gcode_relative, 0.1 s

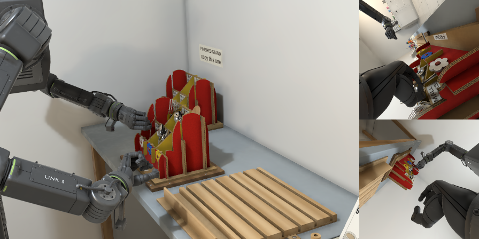R 318 -329 149, 99 13 -1, -13 98 12, 6, tips 14 26 90, 15 53 92, 5 36 62, -9 34 55, -18 33 50. L 440 94 108, 94 -23 -27, 23 97 0, 0, tips 15 -31 90, 16 -44 92, 6 -37 54, -8 -35 49, -18 -34 44. Base. Camera 20 -1359 612, 32 90 -31, 93 -35 -6

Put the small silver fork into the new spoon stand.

T1 G91 G1 X0.0 Y0.0 Z0.0 A0.0 B0.0 C0.0 S6.4
T2 G91 G1 X-0.3 Y-0.2 Z-3.3
T2 M100 (thumb) -0.2 2.1 1.7
T2 M100 (index) 0.1 -1.9 1.1
T2 M100 (ring) 0.1 -0.9 -0.4
